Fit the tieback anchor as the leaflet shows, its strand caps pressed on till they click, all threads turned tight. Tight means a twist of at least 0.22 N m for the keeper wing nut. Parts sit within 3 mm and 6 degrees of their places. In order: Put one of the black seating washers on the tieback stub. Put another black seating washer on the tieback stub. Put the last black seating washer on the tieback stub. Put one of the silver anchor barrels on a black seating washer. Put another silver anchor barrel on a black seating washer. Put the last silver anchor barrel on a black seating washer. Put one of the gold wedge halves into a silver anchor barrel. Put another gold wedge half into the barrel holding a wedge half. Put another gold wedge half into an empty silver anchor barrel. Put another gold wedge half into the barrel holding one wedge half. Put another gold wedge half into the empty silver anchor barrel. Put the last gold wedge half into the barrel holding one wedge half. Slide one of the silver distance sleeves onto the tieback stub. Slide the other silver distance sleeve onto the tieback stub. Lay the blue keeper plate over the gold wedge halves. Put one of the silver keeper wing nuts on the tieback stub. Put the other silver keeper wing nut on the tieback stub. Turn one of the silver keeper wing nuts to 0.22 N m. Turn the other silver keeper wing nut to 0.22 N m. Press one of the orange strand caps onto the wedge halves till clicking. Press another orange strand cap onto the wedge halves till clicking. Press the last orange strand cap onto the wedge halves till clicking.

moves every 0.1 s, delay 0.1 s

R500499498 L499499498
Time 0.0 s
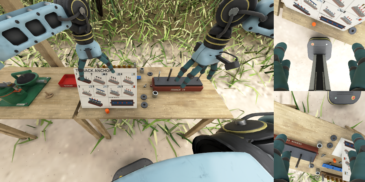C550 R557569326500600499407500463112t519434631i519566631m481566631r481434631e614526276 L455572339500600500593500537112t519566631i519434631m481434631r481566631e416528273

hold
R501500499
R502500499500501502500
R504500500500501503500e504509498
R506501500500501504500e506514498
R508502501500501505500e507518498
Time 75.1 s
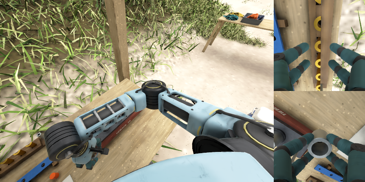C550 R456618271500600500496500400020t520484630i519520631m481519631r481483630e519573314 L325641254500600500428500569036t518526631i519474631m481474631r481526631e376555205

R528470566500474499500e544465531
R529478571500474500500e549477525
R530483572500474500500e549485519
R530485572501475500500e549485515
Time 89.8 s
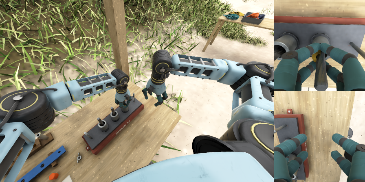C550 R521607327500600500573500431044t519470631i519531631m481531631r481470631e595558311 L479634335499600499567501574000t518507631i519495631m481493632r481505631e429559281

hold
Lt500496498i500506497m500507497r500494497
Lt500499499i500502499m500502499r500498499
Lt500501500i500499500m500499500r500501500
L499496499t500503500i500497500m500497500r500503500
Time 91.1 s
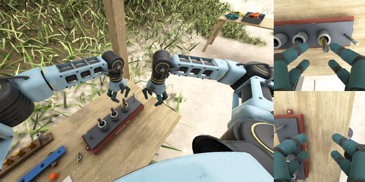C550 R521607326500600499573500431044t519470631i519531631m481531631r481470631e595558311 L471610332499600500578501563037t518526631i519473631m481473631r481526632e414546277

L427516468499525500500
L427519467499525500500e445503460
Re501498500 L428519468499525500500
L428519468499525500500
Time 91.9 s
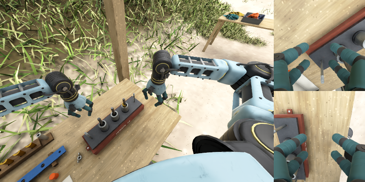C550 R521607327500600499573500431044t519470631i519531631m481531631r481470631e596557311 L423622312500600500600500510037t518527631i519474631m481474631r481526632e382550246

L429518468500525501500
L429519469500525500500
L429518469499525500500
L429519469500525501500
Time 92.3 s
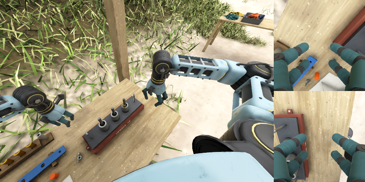C550 R521607327500600500573500431044t519470631i519531631m481531631r481470631e596557311 L399628301500600500598500481037t518527631i519474631m481474631r481526632e376553229

L429519468500525501500
L429518468500525501500
L429518469500524501500
L431517470500524501500
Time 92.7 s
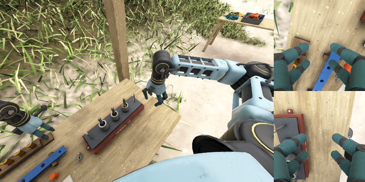C550 R521607327500600500573500431044t519470631i519531631m481531631r481470631e596557311 L374635291500600500589500454037t518527631i519474631m481474631r481526632e375555217

L437516472500522501500
L446513476500519501500
L465509484499513501500
L483504492
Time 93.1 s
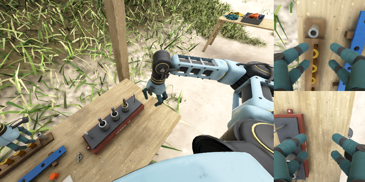C550 R521607327500600500573500431044t519470631i519531631m481531631r481470631e596557311 L353641282501600500575500433037t518527631i519474631m481474631r481526632e375557214

hold
hold
hold
hold
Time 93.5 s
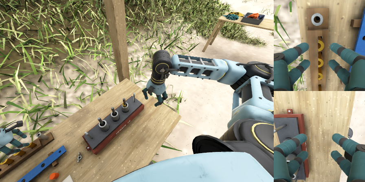C550 R521607327500600500573500431044t519470631i519531631m481531631r481470631e596557311 L351641281500600499572500431037t518527631i519474631m481474631r481526632e375557214

hold
L501499500
L502499501
hold
hold
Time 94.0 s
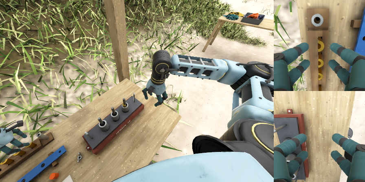C550 R521607327500600500573499431044t519470631i519531631m481531631r481470631e596557311 L351641281500600499572500431037t518527631i519474631m481474631r481526632e375557215

L502499500
hold
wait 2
L500507500501500500500t500495500i500504500m500505500r500494499e499499507
L499516500
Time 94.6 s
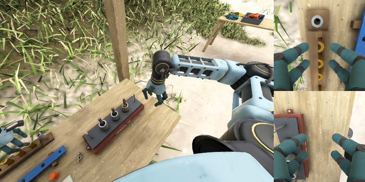C550 R521607327500600500573500431044t519470631i519531631m481531631r481470631e596557311 L351642282500600500572500431035t518525631i519474631m481475631r481525631e375556215

L499523499t500495500i500505500m500505500r500494500
L499525499t500495500i500504500m500505500r500495500
L500522499t500495500i500504500m500505500r500495500
L501516499t500495500i500504500m500505500r500495500
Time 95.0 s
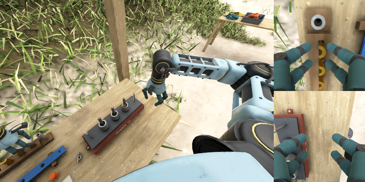C550 R521607327500600500573500431044t519470631i519531631m481531631r481470631e596557311 L351649282500600500572500431023t518519631i519480631m481481631r481518631e375558218

Lt500495500i500504500m500505500r500495500
L501503499t500495500i500504500m500505500r500495500
Lt500495500i500504500m500505500r500495500
Lt500495500i500504500m500505500r500495500
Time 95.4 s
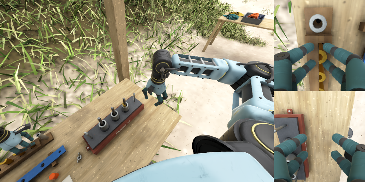C550 R521607327500600500573500431044t519470631i519531631m481531631r481470631e596557311 L351652282500600500572500431012t518512631i519484631m481487631r481513631e375558219

Lt500495500i500504500m500505500r500495500
Lt500495500i500504500m500505500r500495500
Lt500495500i500504500m500505500r500495500
Li500504500m500505500r500496500
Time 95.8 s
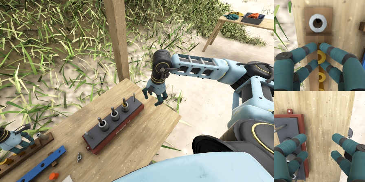C550 R521607327500600500573499431044t519470631i519531631m481531631r481470631e596557311 L351652282500600500572500431002t518507631i519489631m481492631r481507631e375558219

Li500504500m500501500r500499500
Li500502501
Lt500496498i500504498m500506497r500494497
Lt500495497i500506497m500508496r500492496
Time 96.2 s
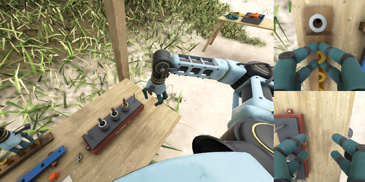C550 R521607327500600500573500431044t519470631i519531631m481531631r481470631e596557311 L351652282500600500572500431000t518505631i519490632m481493631r481507631e375558219

L501497500t500496498i500505497m500507497r500493497
L501493500
L501481499
L501468499500499500500i500504498m500504498r500495498
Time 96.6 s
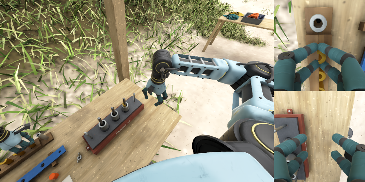C550 R521607327500600500573499431044t519470631i519531631m481531631r481470631e596557311 L351650281500600500572500431000t519504631i519491631m481494631r481506631e375558218

L504455501500495500500
L510449503500490499500m500505498
L530455512500484500500i500505498r500494498
L552464521500480500500t500496499i500506498m500506498
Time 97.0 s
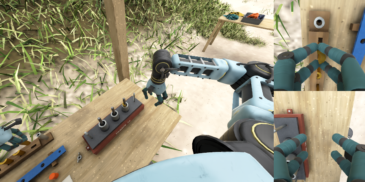C550 R521607327500600500573499431044t519470631i519531631m481531631r481470631e596557312 L354635283500600501579500438000t519504631i519490631m481494631r481505631e375554213

L568473528500477500500
L575477531500476499500r500494497e500493523
L577479532500475499500t500497498e503492531
L578480531500475499500e504490538
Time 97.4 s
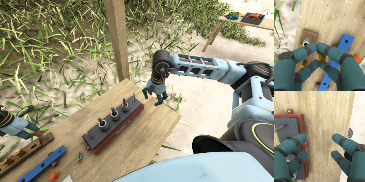C550 R521607327500600500573499431044t519470631i519531631m481531631r481470631e596557311 L377626293499600501592501462000t519503631i519490631m481494631r481505631e375552219

L578480530500475499500
L578480531500475499500
L578479531500475499500
L578480531500475499500
